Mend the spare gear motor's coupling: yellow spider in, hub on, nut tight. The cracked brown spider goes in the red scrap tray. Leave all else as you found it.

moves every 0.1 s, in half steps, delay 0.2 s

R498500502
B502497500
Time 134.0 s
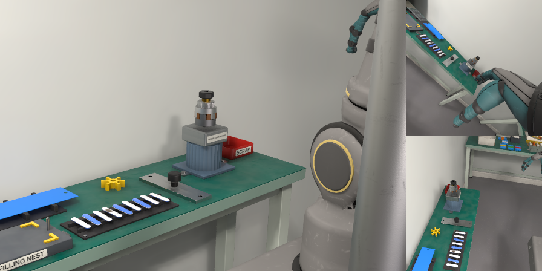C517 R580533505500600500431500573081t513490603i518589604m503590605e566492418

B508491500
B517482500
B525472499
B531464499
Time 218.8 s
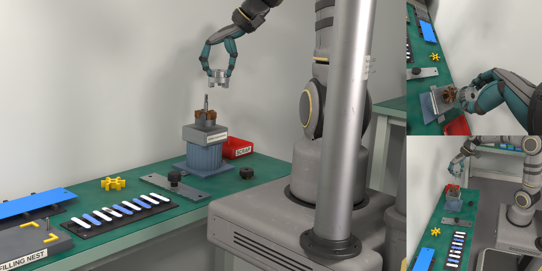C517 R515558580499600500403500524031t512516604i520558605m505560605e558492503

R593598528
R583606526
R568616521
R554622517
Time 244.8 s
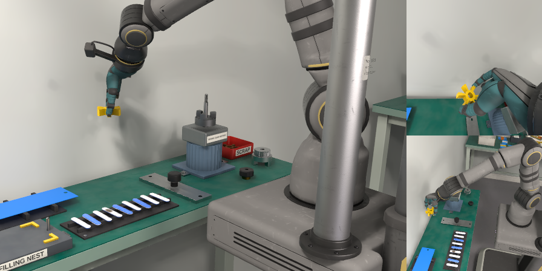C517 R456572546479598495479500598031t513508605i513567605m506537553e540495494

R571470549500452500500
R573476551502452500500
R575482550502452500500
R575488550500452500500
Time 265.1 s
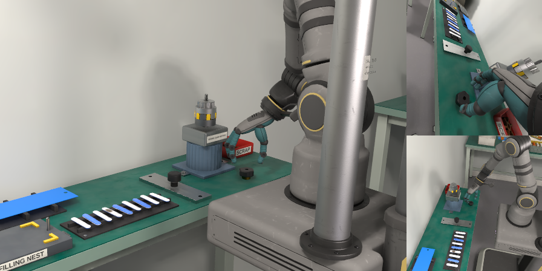C517 R531605563500600500400500503047t513510605i520570605m505570605e548498516

R500532500
R500520500m500501500
hold
hold
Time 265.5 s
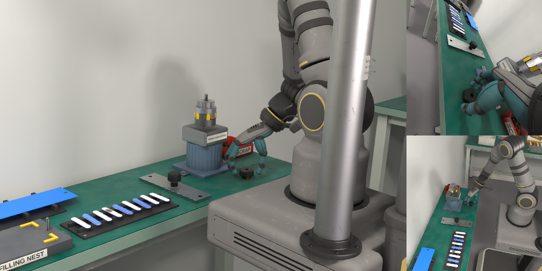C517 R531611563500600499400500502042t513512604i520567605m505567605e545501521

hold
Rt500503500i500497500m500497500
Rt500505500i500495500m500495500
hold
Rt500505500i500496500m500495500
Rt500504500i500495500m500495500
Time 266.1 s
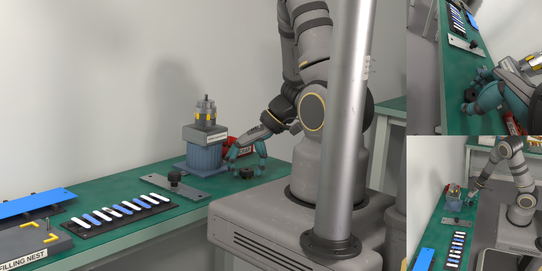C517 R531613563500600499400500502041t513512604i520566605m505566605e545502522

Rt500504500m500495500
Rt500501500i500496500m501500500
Rt499500500i500501500m500499500
Rt500508499i499497500m500496499
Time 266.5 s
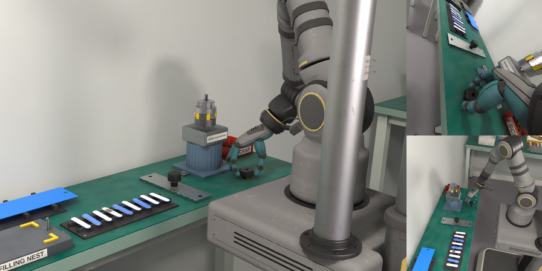C517 R531613562500600499400500502031t513517604i520560605m505561605e545502522

Rt501515497i499494499m500492498
R500498502
R500484502500498500500t501515496i499493498m500491497
R500464502500492500500i499493498
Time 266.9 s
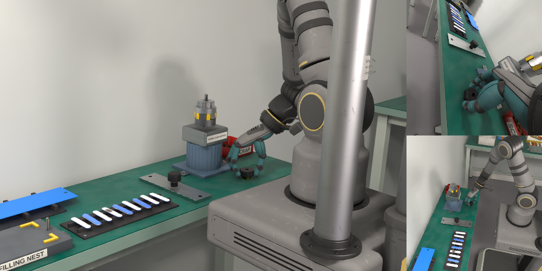C517 R531613562500600499400500502028t513518605i520559605m505560606e545502522

R498442500500480500500t501514497
R498426500500468498500
R496418502500460498500
R494416504500456500500t502517496i499493498m499491497
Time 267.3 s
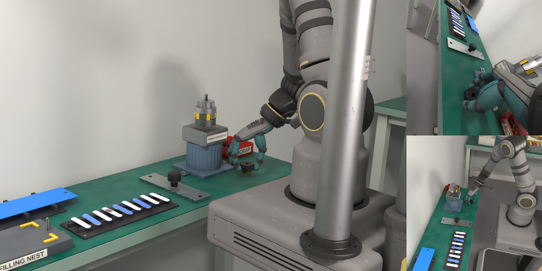C517 R531609563500600499400500500027t513519604i520558605m506560605e546500519

R492416506498456500500t502519495i499492498m499490497
R490416508498456500500t502521494i499491498m499489496
R486418508498456500500
R482418510500456500500
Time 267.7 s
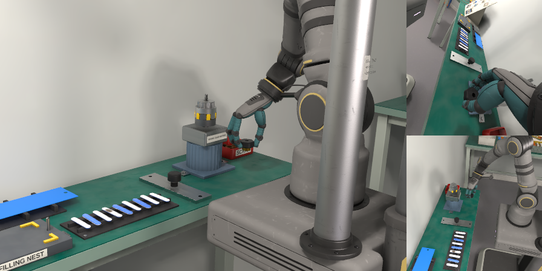C517 R530594563500600500404500474027t513519604i520558605m505559605e549497513

R474420515500454500500
R468424519500454500500
R460430523498456500500e470514519
R455436527498456500500
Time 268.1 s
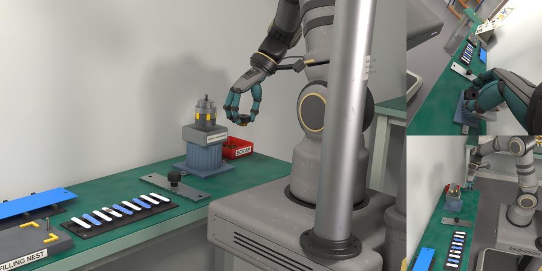C517 R527580565500600500414500449027t513519604i520558605m505559605e549496512

R447446531500456500500
R439458537500456500500
R435474539500456500500
R435486539500458500500
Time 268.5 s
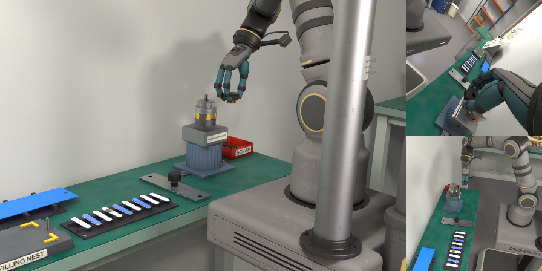C517 R520568569501600500430500428027t513519604i520558605m505559605e544499516

R445496533500466500500
R456502525500474500500
R474502515
hold
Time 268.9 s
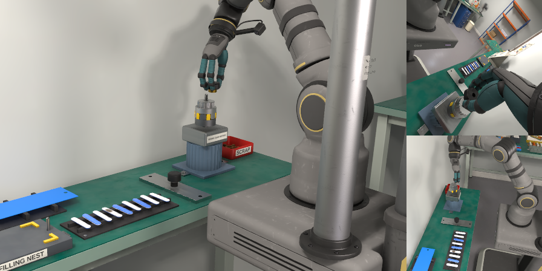C517 R510565574501600500448500415027t513519604i520558605m505559605e537506525

R496500502500498502500t501517496i499492498m500490497
Rt500514497i499494499m500492498
hold
hold
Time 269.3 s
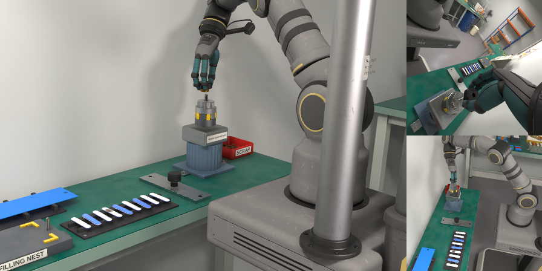C517 R506565577501600500455500411027t513519604i520558605m505559605e535510527

R504498502
R508498504
R508500506
R506506504
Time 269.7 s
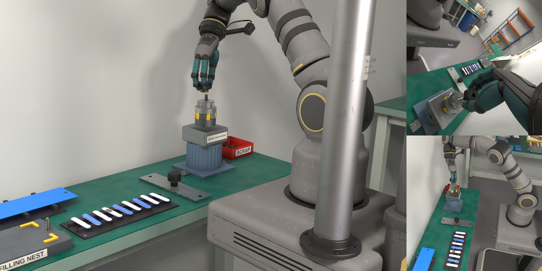C517 R505565577501600500456500410027t512519604i520558605m505559606e535510527

R502510502
R500512500
R500512500
R500512500
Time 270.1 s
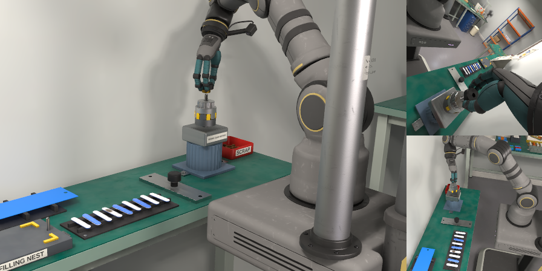C517 R507566578501600500455500410027t512519604i520558605m505559606e535510528

R500512500
R500512502
R500512502
R502512502
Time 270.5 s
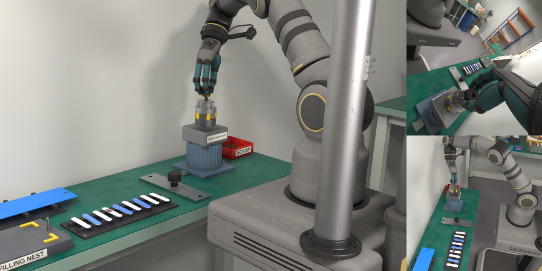C517 R507568577501600500455500410027t512519604i520558605m505559606e535510528

R500510500
R500500502t501517496i499492498m500490497
Rt501518495i499491497m500490496
hold
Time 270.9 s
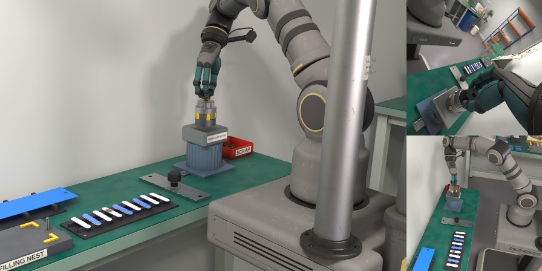C517 R507570577500600500456500410027t513519604i520558605m505559606e535510528

hold
Ri499492498
hold
Rt501519495i498491498m500489497
R500500502500504500500t501520494m500489496
R500500500500512500500
R500500500500524500500
R500502500500536500500t502519495
R498502500500550500500t501514497i499493499m500491498
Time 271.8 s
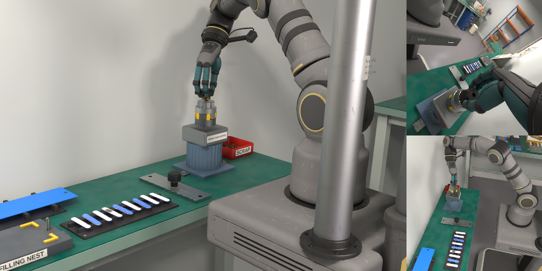C517 R507570577501600500452500412027t512519604i520558605m505559605e535510528

R498502500500566498500i499493498
R498502500502590498500t502517496i499492498m500490497
R498502500502612500500t502519495i499491498
R498500500502628500500t502521494m500489496
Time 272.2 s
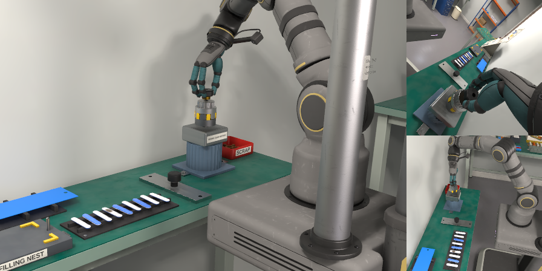C517 R506570577501600500428500431027t512519604i520558605m505559606e538506524

R498500500500634500500
R498502502500636500500i499491497
R498502502500636500500
R500502502502624500500
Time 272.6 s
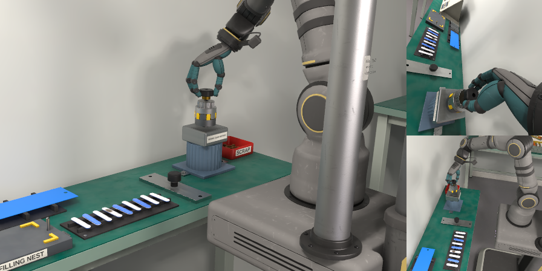C517 R506570577501600500400501498027t512519604i520557605m505559605e545497511

R500502502502606500500
R500502502502590500500
R498502502502582500500
R498500502502578500500
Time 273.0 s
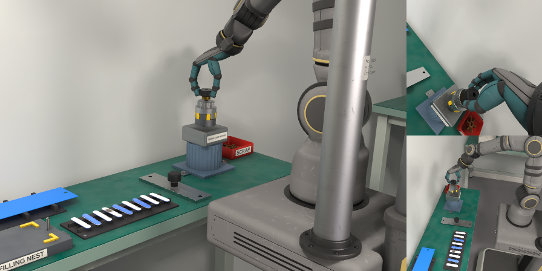C517 R506570577501600499423502563026t512520604i521558605m505560605e556492498

R498500502502576498500t504519495i498490498m499487496
R498502504502578498500
R500502504502592498500
R500500506502610498500
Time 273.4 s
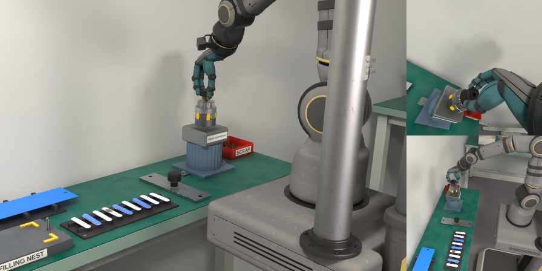C517 R505570577500600499459501591026t512520604i521558605m505561605e558491495

R500500506502624496500
R502500506504634496500
R502500506504638496500
R502500504502636496500e393542544
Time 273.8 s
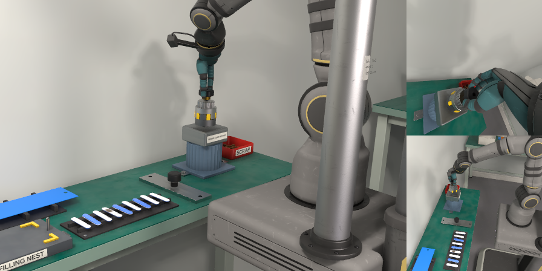C517 R505570578500600498520502598026t513520604i521558605m504560605e552492497

R502500504502606496500
R500500502500562496500
R500500500
hold
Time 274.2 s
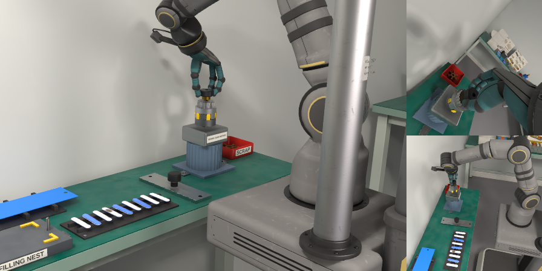C517 R505570578500600500580500561026t514520605i520557605m504559605e537497504

hold
R500500500500500500500t500518495m501490497
R500500500500498500500t500508498i499496499m500495499
R502498500500494500500t500499500i500501500m499500500
R502498500500484500500t500499500m499501500
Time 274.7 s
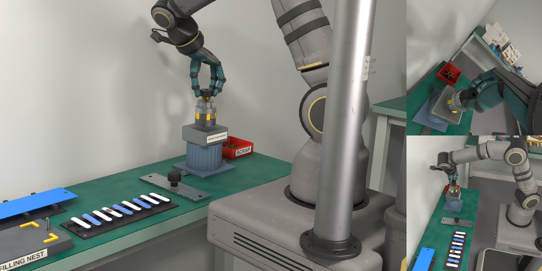C517 R505570578501600500583500556026t514520605i520558605m505560605e534499505

R502498500500460500500t500499500i500501500m500502500
R502498500500432500500t500498500i500502500m500502500
R502498500500400500500t499497500i500504500m500504500
R500498500498380500500t499495500i500505500m501504500
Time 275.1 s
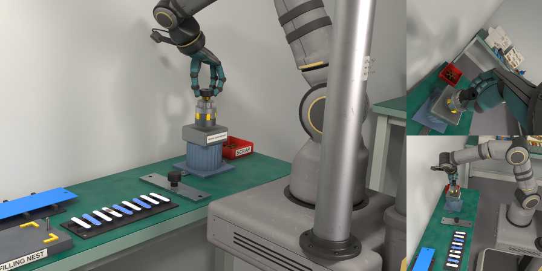C517 R506570578501600500578500563030t514517605i521559605m504561606e536498504

R500500498498370500500t499497500
R500500498498370502500
R500500498500382502500t499500500
R500498500500400502500m500499499
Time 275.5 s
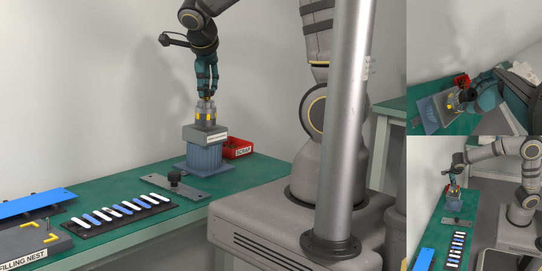C517 R506570578501600499525501597039t514513605i521564605m505565606e549493498

R500498502500414502500
R502498504500420502500
R502498504500420502500
R502498502502418502500
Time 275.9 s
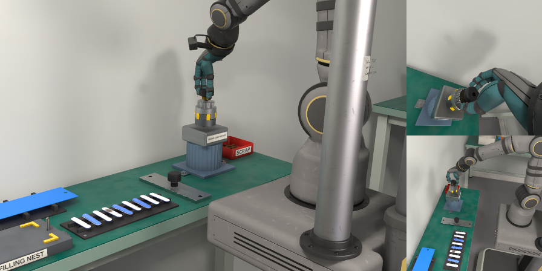C517 R505570577502600498462502593039t513513605i521565605m505565605e558491495

R500498502500418502500
R498496502500404502500
R498496502500384502500
R498496502500368504500
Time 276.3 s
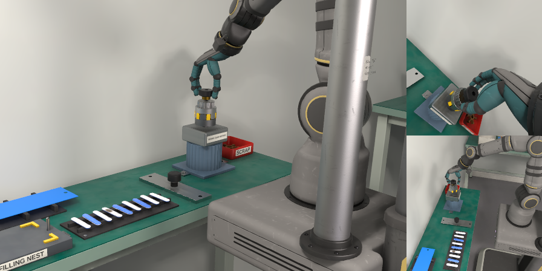C517 R506570577502600499425502566039t513513605i521565605m505565605e557492497

R498498500498360504500
R500500500498356504500
R502502500498356502500
R504502500496356500500e446570595
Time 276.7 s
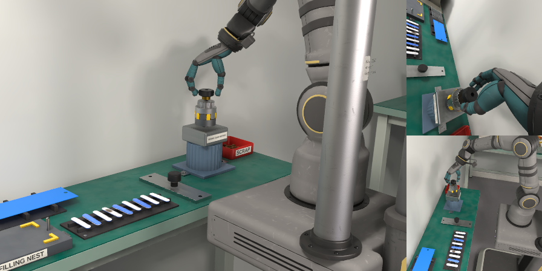C517 R506569578502600500400502501039t513513605i521565605m505565605e547496508

R504502500496358500500
R502502500496392500500
R502502500496436500500
hold
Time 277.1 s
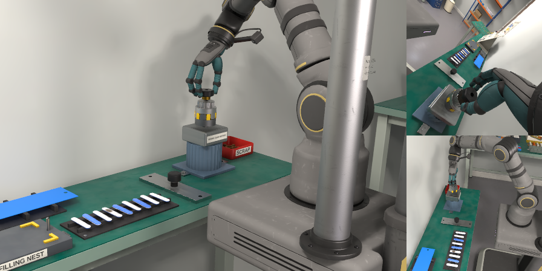C517 R506569578501600501433501426039t513513605i521565605m505565605e537506524

hold
hold
Rt500502500i499498500
R500500500502502500500t500506500i499495500m500496500
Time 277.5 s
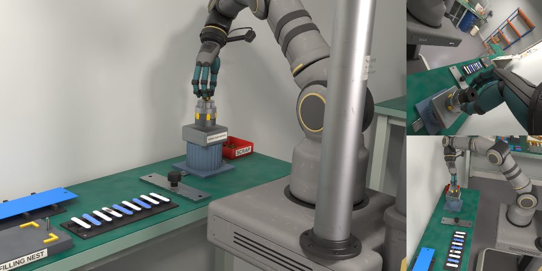C517 R506569577501600499456500410039t513513605i521565605m505565605e535511529

Ri500495500
R500498500500504500500t500506500i500495500m500496500
R500498500500506500500t500500499i500495500m501496500
R500498500500516500500i500494500m501496501
R500500500500540500500t500502499i500499499m500501500
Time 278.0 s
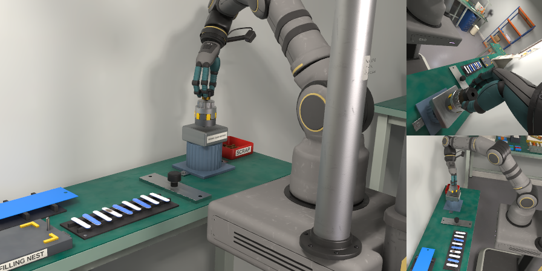C517 R506569578501600500455500411031t513517605i520560605m505561605e535510528

R500500502500568500500t501511499i499497499m500498499
R500500502500600500500t501519496i499494498m499494497
R498498500502622500500t502522494i498490497m499490496e532440423
R498498500502634500500
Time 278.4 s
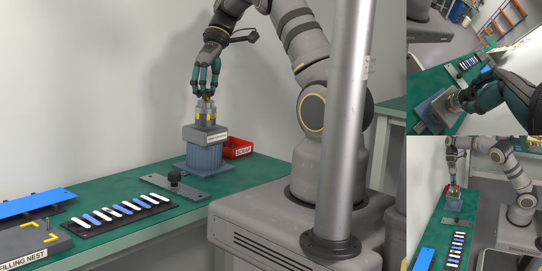C517 R506569577501600500443500418030t513516604i520558605m506560606e537507526

R496498500502640500500i498489498m500490497
R498498502500642500500
R498498502500638500500
R500498502502622500500
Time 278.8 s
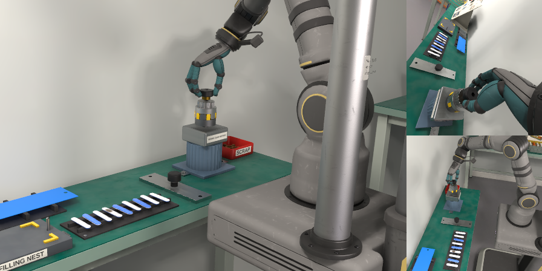C517 R506570577502600500401502484027t513519604i520558605m505559605e544497512

R500498502502606500500
R500498502502592500500
R500498504502586500500
R498498504504580500500
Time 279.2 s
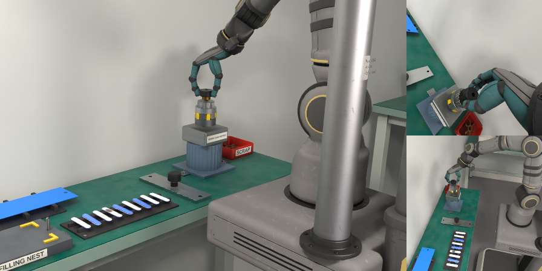C517 R506570577502600499417502556027t512519604i520558606m505560605e555492499

R498498504504578498500
R498498504502580498500
R500498504502592498500
R502498506502606498500t504519495i499489496
